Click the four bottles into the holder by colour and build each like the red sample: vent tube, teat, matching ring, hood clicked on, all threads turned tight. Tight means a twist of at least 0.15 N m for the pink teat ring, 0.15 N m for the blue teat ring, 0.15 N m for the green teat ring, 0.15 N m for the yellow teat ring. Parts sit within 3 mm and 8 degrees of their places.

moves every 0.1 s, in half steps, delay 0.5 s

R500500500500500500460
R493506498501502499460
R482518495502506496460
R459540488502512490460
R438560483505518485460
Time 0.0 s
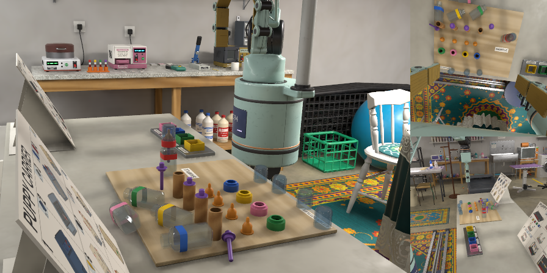C515 R520516506500600500462500592176e543388614

R424574480506524480460
R422578480505528476460
R423576481502530476460
R423574481501530475460
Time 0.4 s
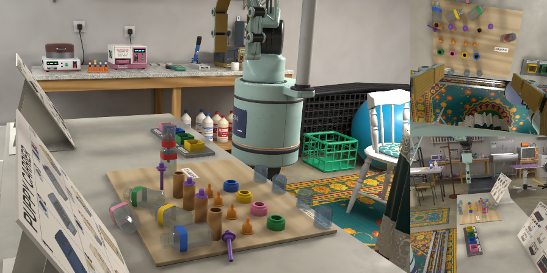C515 R515521505505600501468500595139e539391611

R429572482500530476467
R429568482500530476500
R429568482497530476500
R427570480494532476500
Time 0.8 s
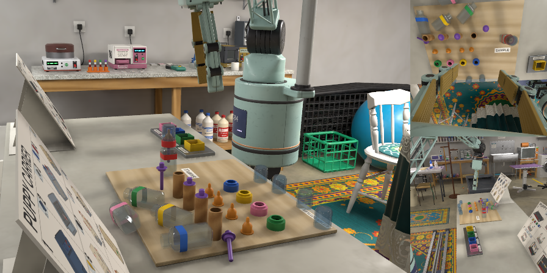C515 R500535501520598504485499599089e521406600

R429570482494532476500
R429570482492532477500
R427572480490532477500
R424572480488532475500
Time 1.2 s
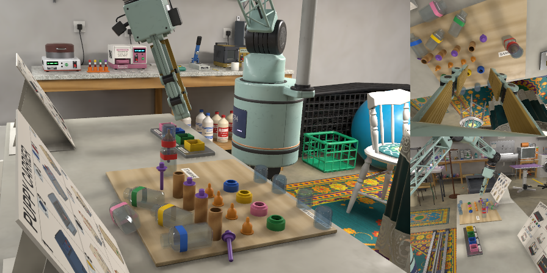C515 R485550497537593499507498600056e502423594

R422574480488530478500
R423574479488528481500
R437560482488522487500
R455544487490516493500
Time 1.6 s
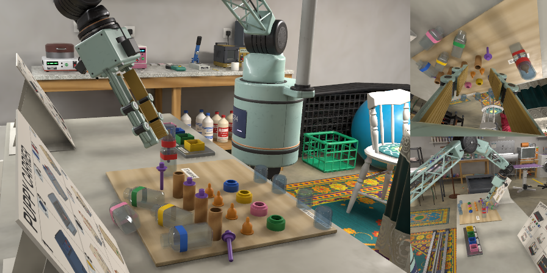C515 R469565493552585486529498596056e484440592

R476524492494510497500
R489510494497506500500
R497504497
R500500500499502501500
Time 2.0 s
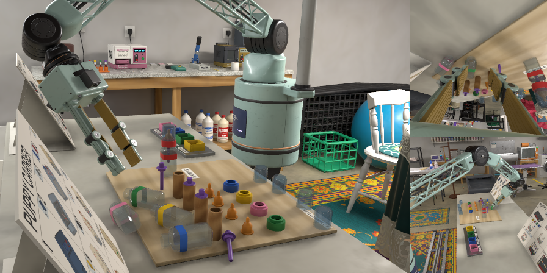C515 R453580489560575471546498589056e468459594

hold
hold
R501498499
R512494492499500499500
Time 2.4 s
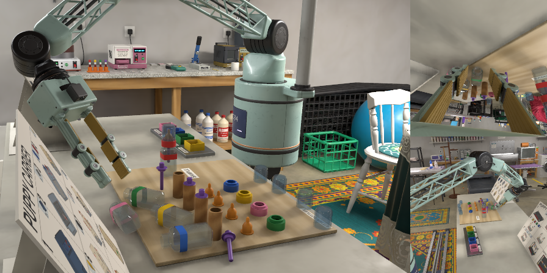C515 R450584488560573467550499587056e465463594

R525490485496498498500
R539496477494496500500
R548506472494496500500
R546524471496498498500
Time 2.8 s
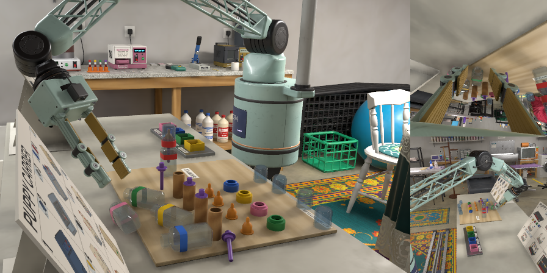C515 R450584488559573466550499586056e465462595

R541538476
R532538481
R525528485
R514516492
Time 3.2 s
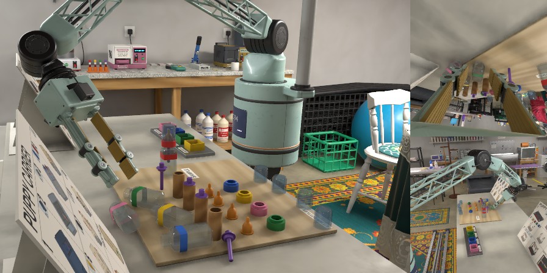C515 R458583483561571465548502588056e468461592

R507508496
R501502499
hold
R500500500500500500460
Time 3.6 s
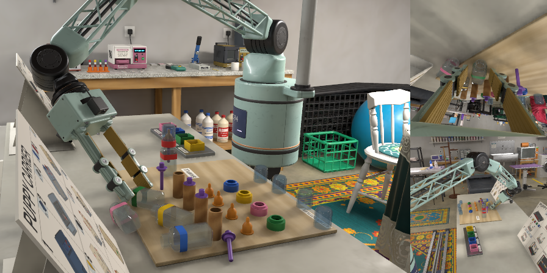C515 R465591479561571465548502588056e471466588

R500500500500500500460
R500500500500500500460
hold
hold
hold
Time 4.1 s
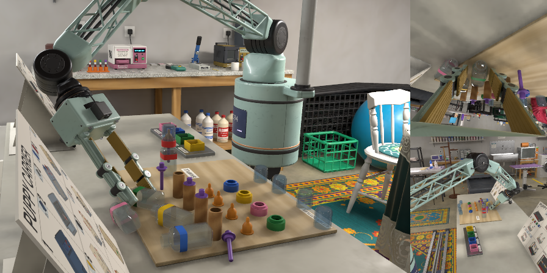C515 R466591478561571464548502588056e472466588

R500500500500500500460
R500500500500500500462
hold
hold
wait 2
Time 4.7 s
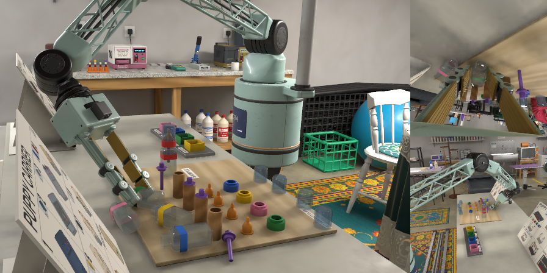C515 R466591478561571464548502588037e472466588

R496486504501500501500
R491472514503502503500
R477458543508506512500
R465458571512510522500
R461458593517512528500
R466466599523510531500
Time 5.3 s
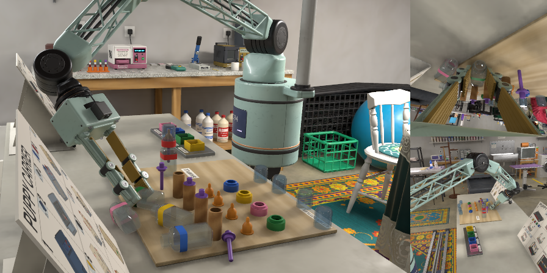C515 R465590479561571464548502587037e472465588

R473474601526510531500
R479478601529510531500
R485482598528512531500
R491486596530512530500
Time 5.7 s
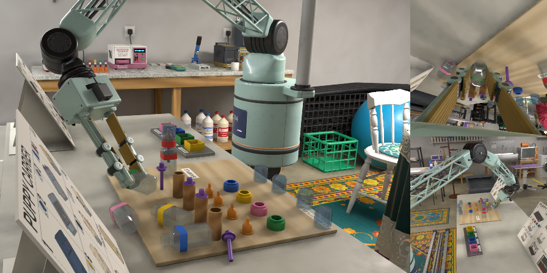C515 R458581495547581464556504583037e474444597

R496488593531512528500
R501490592531512528500
R505490591531514528500
R511488591531514528500
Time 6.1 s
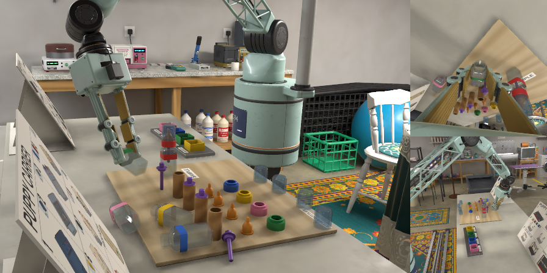C515 R454578514528592473562504578037e483421607

R516490591533514527500
R520492590534514525500
R526494587536514524500
R529494585536514524500
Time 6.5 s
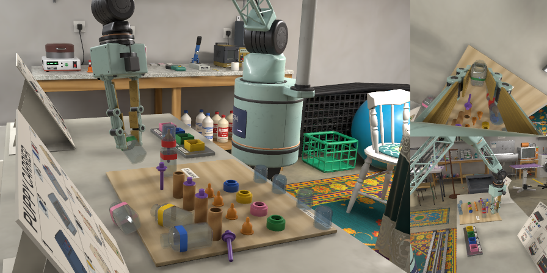C515 R454575534508599488570503572037e494408612

R535492585534516523500
R540494585534516523500
R548494587536516521500
R552494586535516520500
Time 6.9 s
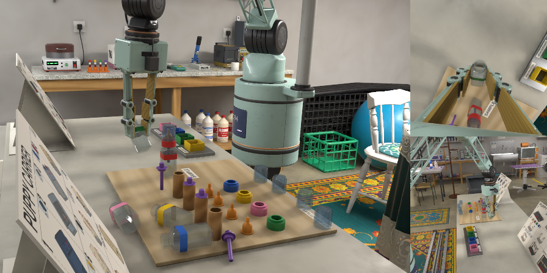C515 R459573556488599511577502563037e505401614

R560494586536516518500
R566494586538516517500
R568494579535514514500
R566494572531514513500
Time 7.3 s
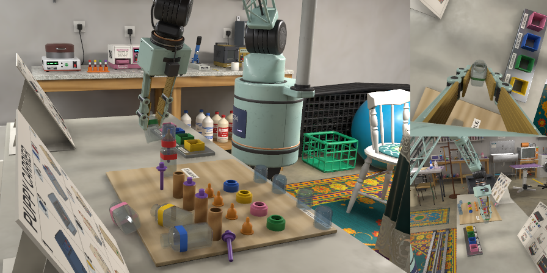C515 R468572575476591534584502555037e515399610

R553494554524512508500
R535496535517508503500
R519498518510506502500
R511500506
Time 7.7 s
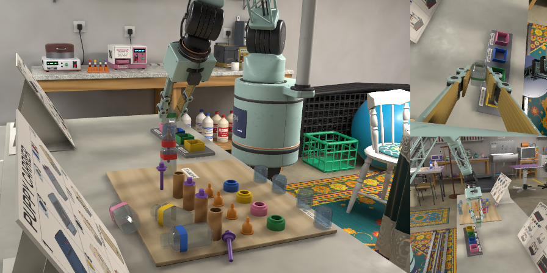C515 R482570593470578555589501546037e525402603

R503500500503502500500
hold
hold
hold
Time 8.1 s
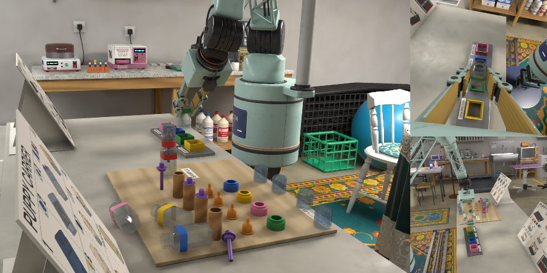C515 R489569600470571563591501542037e529405599

R499512499
R497526500
R497542500500498500500
R500550500
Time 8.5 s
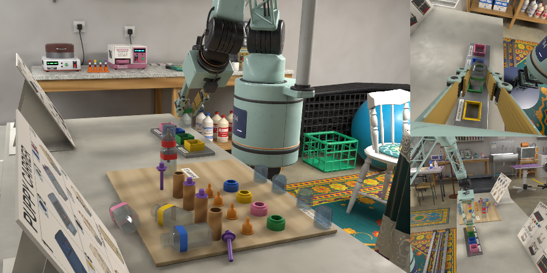C515 R489569600471571564591500542037e529405598

R500544500
R500532500
R500520500
R500516500
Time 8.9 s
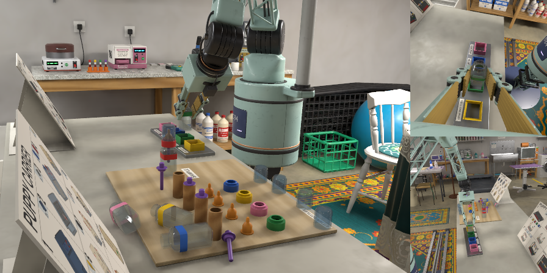C515 R488576600470570565591500542037e528409595

R499514501
R500516503
R498518504
R498520504
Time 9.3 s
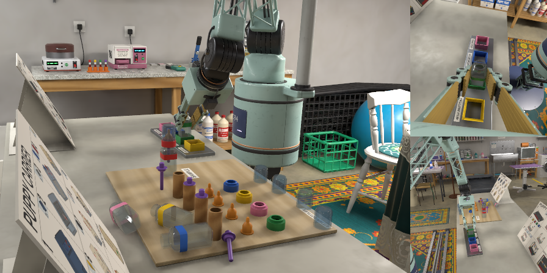C515 R488582599469570564590500543037e527414591

hold
hold
R499510501
R500502500499500499514
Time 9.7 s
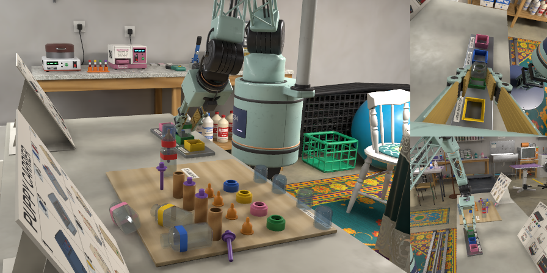C515 R488583600469570564591501542037e527415590

hold
R500500500
hold
R500496500
R500484500
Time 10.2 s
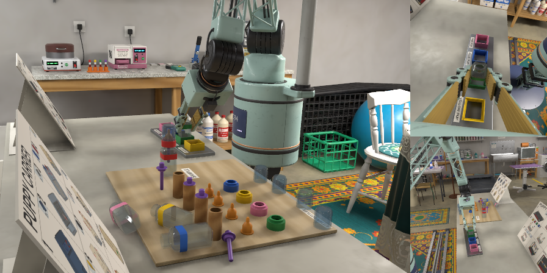C515 R488583599469571564591501542043e527415590

R500466500
R500444500
R497434497499500499505
R487436482496502496500
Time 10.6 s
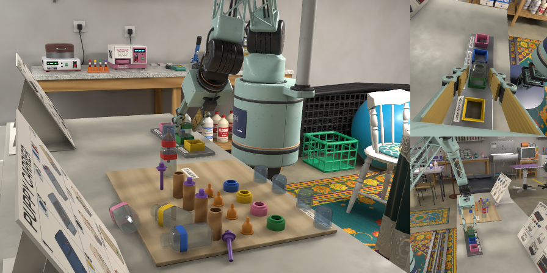C515 R488582600470571564591501542051e527414591

R472448463489504491500
R456470437479506486500
R449488422474508483500
R447502413470508482500
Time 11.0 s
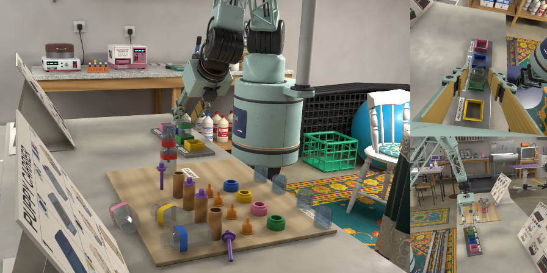C515 R488570599470572563591501542051e529406597

R450510416468508480500
R454512420465506480500
R456516420464506482500
R462516423464506482500
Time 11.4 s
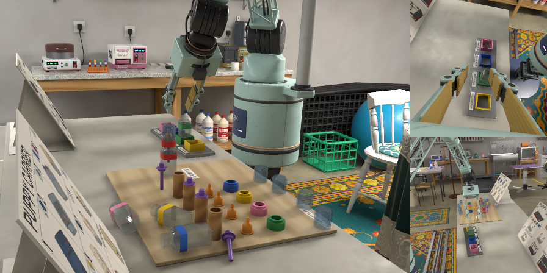C515 R480564587479582554592498539056e522399607

R465516424464506482500
R466516422464506482500
R469518422463504480500
R472518422461504481500
